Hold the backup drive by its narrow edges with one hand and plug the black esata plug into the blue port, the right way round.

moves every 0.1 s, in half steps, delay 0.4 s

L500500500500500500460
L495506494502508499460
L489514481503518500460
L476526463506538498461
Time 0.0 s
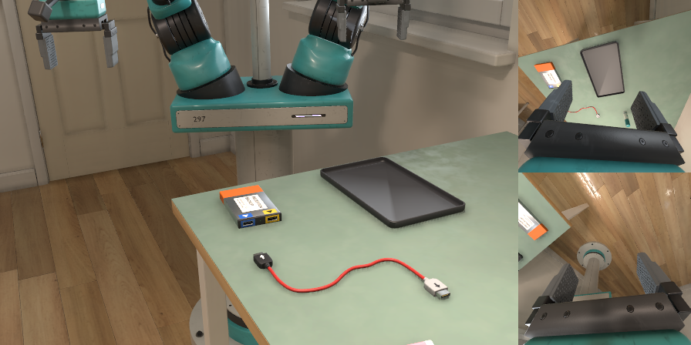C524 R425560503501600500400501503094 L549557520500600500600500497094

L465540444508558497500
L454552429510570497500
L451556422511578495500
L449558419510582490500
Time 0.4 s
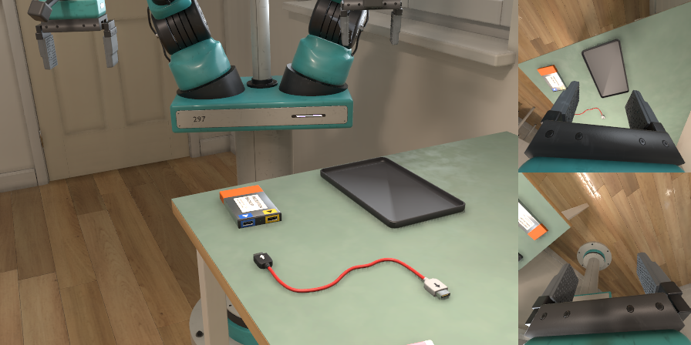C524 R425560503501600500400501503094 L547560516501600502598500481065

L448560417507584490500
L448560414507584490500
L452556416505582489500
L449558416503584488500
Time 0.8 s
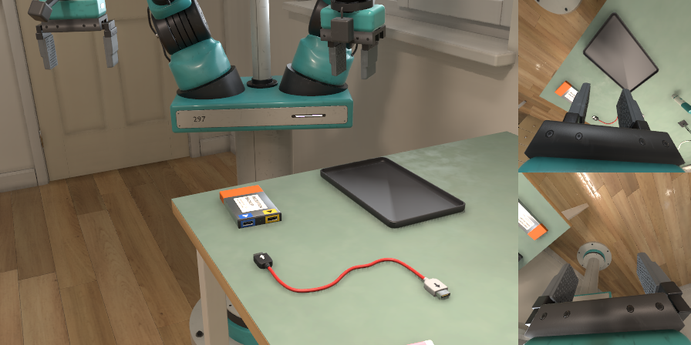C524 R425560503501600500400501503094 L536571499508599508572500431044

L448558414501584487500
L449558411498582487500
L449556411493582487500
L447556412492582489500
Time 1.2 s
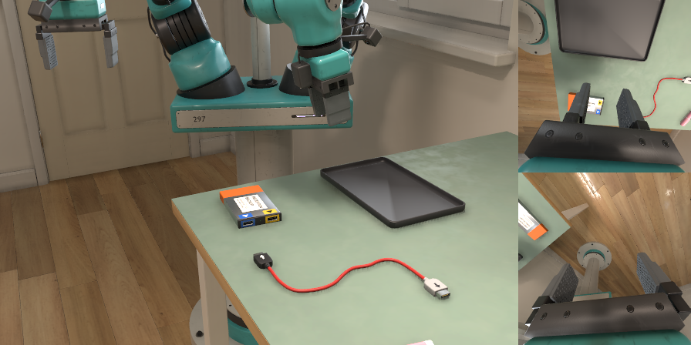C524 R425560503501600500400501503094 L525584480521598504516501401044

L446556411492584489500
L446558411490582490500
L448556417488576494500
L456552428489566495500
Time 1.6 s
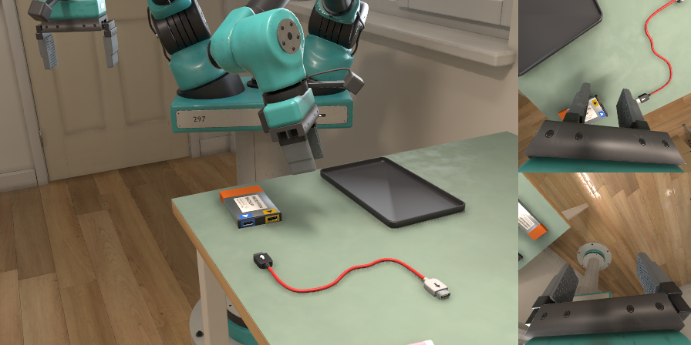C524 R425560503501600500400501503094 L514597461528595486454500411044

L467542447490550497500
L479528464493532497500
L489514481494516499500
L495506494
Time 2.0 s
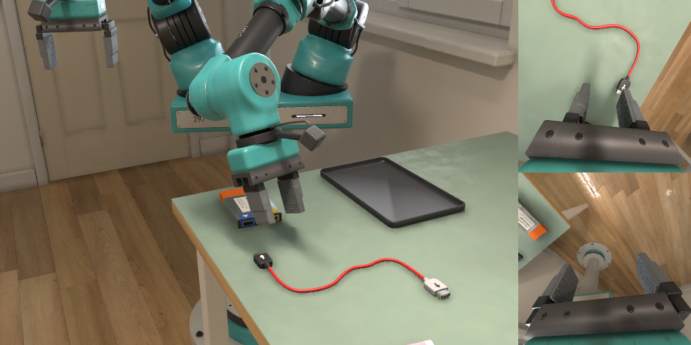C524 R425560503501600500400501503094 L503609443520592467413501450044

hold
hold
hold
hold
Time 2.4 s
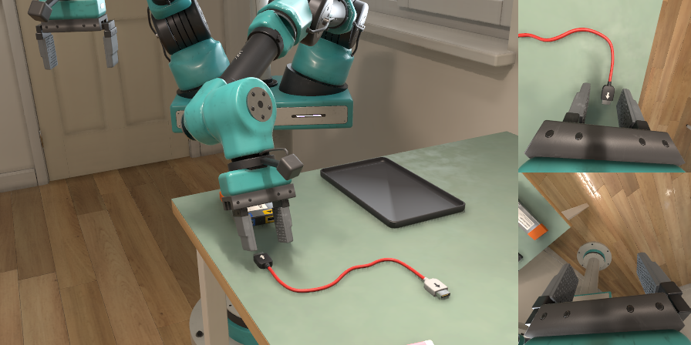C524 R425560503501600500400501503094 L500614439516591461407500464044

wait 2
L497504495500498500494
L494510492
L496520491500498500500
L500520490500498500500
L500516493
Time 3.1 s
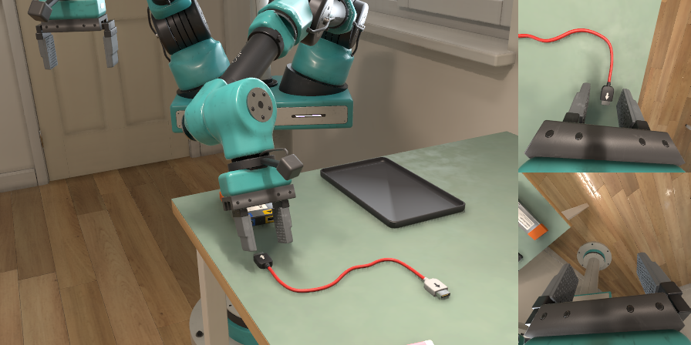C524 R425560503501600500400501503094 L500614438515591460407500464044

L500508497500500500470
hold
hold
hold
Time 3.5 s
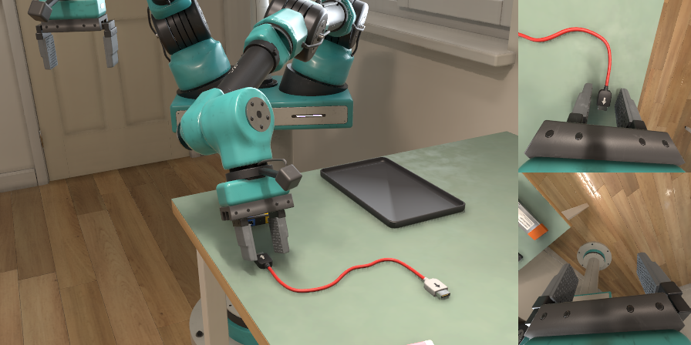C524 R425560503501600500400501503094 L499618436516591461407500462038

L500500500
L501492502500498500500
L507486507500496500500
L523482518500490500500
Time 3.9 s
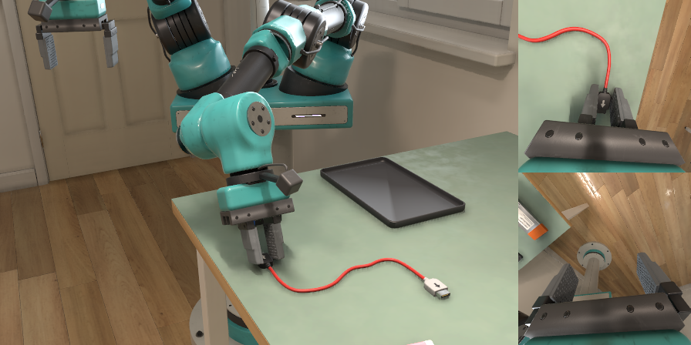C524 R425560503501600500400501503094 L499618436516591461407500462021

L538482529500482500500
L553488546500474500500
L566496558500468500500
L575498564501466502500
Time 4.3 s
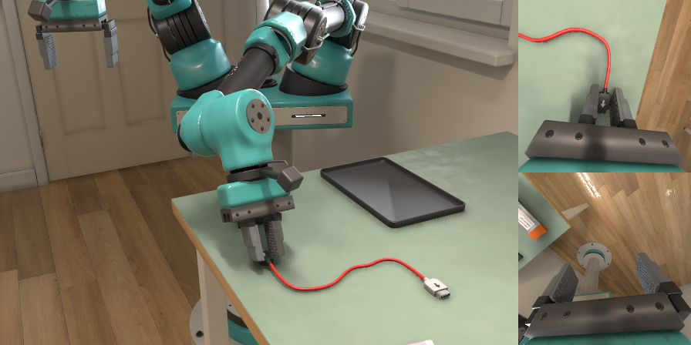C524 R425560503501600500400501503094 L500616437517591461408500460021

L574500565503466500500
L564506555502470499500
L549514541500476500500
R510506497498498501500 L529516526500484500500
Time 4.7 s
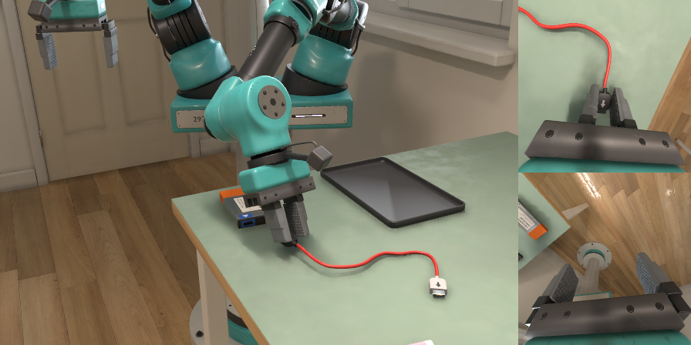C524 R425560503501600500400501503094 L513614448525590465419500442021

R523516494497496500500 L514514512
R544532486494494499500 L505512504
R564546479490492500500 L503506500500500500523
R579558476488490501500 L500502500
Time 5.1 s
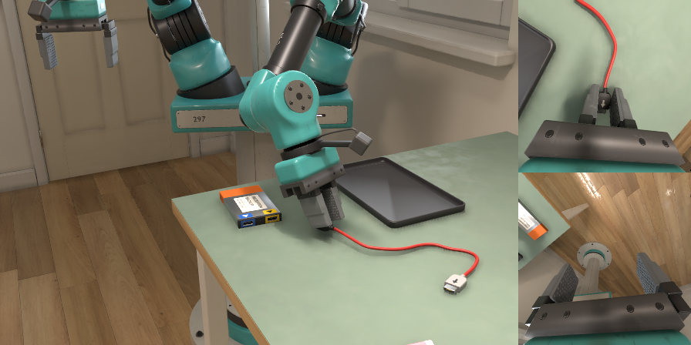C524 R425561503501600500400501503094 L525616459531591471432499427021

R586564475487488499500
R590566475487488499500
R591564472486488498500
R592566471486486498500 L502500499506500505500
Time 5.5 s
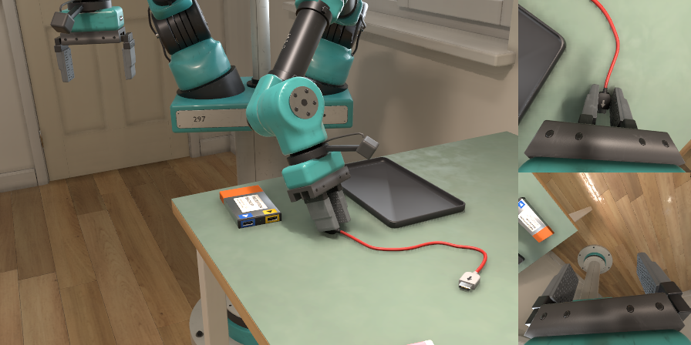C524 R436569499501600494400501497094 L526618460531591472433500425028

R592566474486486498500 L502500499512500513500
R589564476486488498500 L502500499521498522500
R586560475486490498500 L502500499529498531500
R583558475488488497500 L502500499534500537500
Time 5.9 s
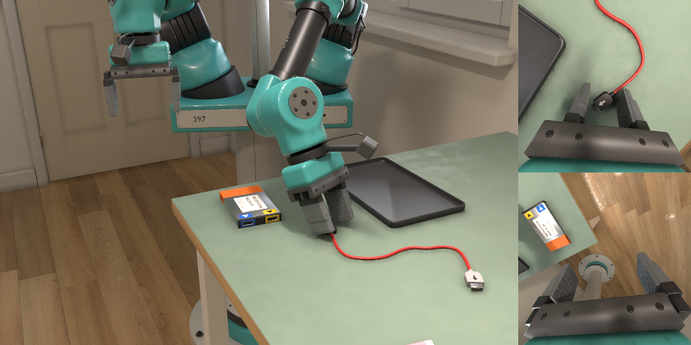C524 R453581494502599486401500489094 L526618460531591471433500425044

R581558476488488497500 L502498499536500540500
R575556478488490497500 L499496498535500539500
R568552478490490497500 L499496498529500533500
R552540483493494497500 L500498500519500523500
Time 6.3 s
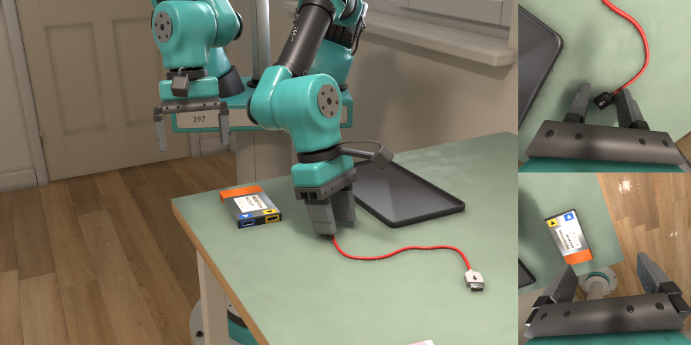C524 R475597488505597476402500479094 L527618460513599489434500425044

R535528490494496499500 L501500502510500510500
R516514496496498498500 L501500502504500502500
hold
hold
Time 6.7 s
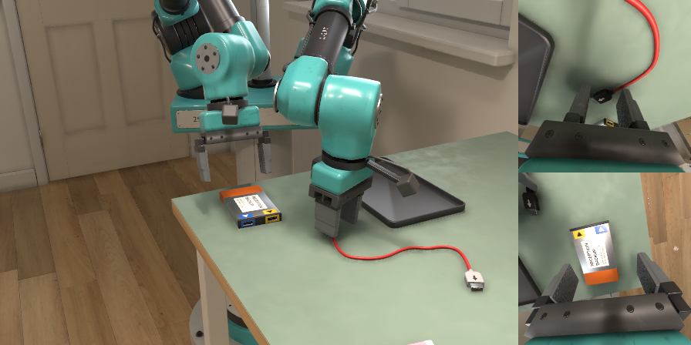C524 R491609483509595469404500472094 L527617459486598512434500425044

L500500500
hold
hold
R502500499
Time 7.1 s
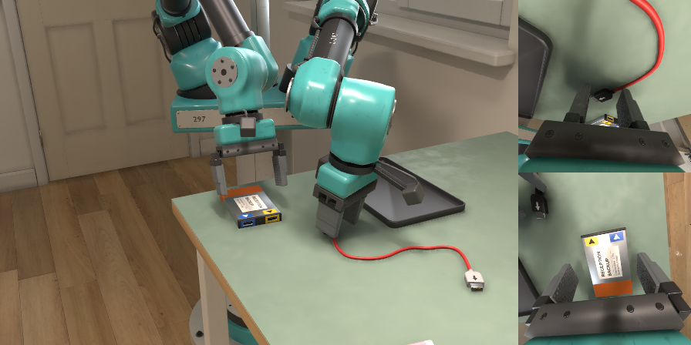C524 R494612483510594467404500471094 L527617460483597515434500425044

hold
R500500500
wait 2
R497508500497498500500 L499500498500512500494
R494516499494498499500 L498498497499524498500
R497526495 L495498496496536498500
R499532491497500500500 L495500496496546498500
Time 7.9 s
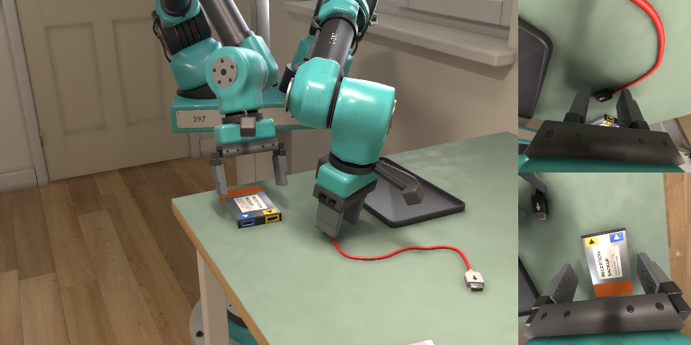C524 R494612482510594467404500471094 L527617460483597515434500425044

R500526493 L494500495498550497500
R499518496 L494500495496552498500
R500510497 L495504496497544500500
L496510498497534500500
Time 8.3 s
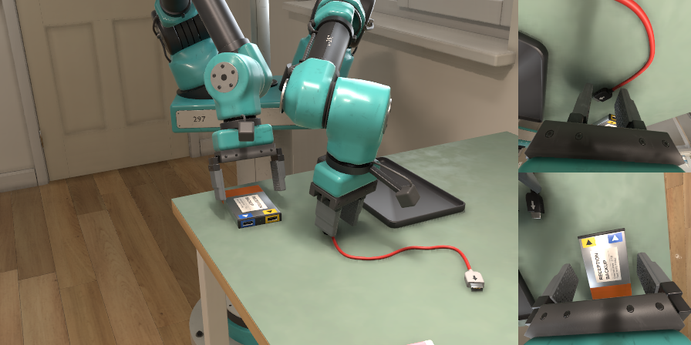C524 R494616482511593465405500470094 L526617459488598516419500441038

L496514501497520500500
L501512502499508498500
hold
R500500500500500500466 L500504500500500500470
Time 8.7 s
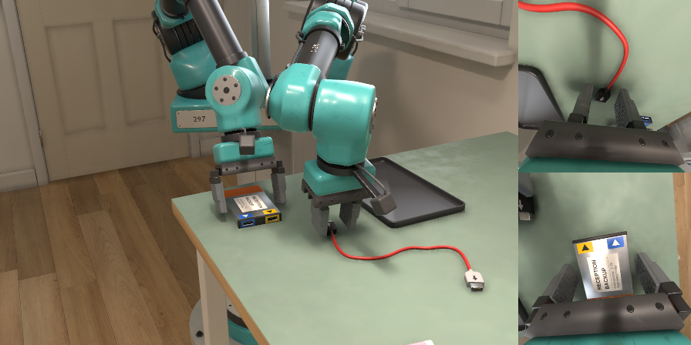C524 R494619481511593465405500470094 L525617458495598517405500470038

hold
hold
hold
hold
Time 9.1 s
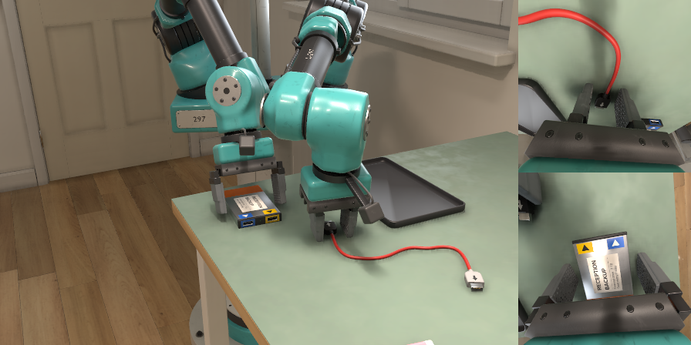C524 R494619481511593464405500470092 L525620458497599517402500480038

hold
R500498500 L500498500
R500490500 L500490500500498500500
R503480500500498500500 L501482502500496500500
